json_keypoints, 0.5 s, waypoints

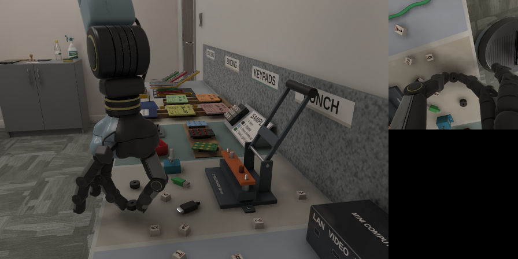R 567 -160 36, 0 0 -100, -95 31 0, 16, tips 0 -20 175, 30 94 176, 0 19 177, -30 94 176. Camera 630 -661 351, 11 94 -33, 99 -12 -1
{"arm": {"points": [566.0, -159.9, 156.4, 583.5, -165.2, 36.4, 549.6, -154.3, 36.3], "thumb": [0.0, -19.7, 174.7], "index": [30.3, 94.1, 176.0], "middle": [0.0, 19.2, 177.1], "ring": [-30.3, 94.1, 176.0]}}

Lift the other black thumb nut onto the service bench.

{"arm": {"points": [565.8, -159.5, 143.8, 577.4, -162.8, 23.9, 555.5, -155.8, 23.8], "thumb": [0.0, -20.7, 174.8], "index": [30.3, 94.1, 175.9], "middle": [0.0, 19.3, 178.1], "ring": [-30.3, 94.1, 175.9]}}
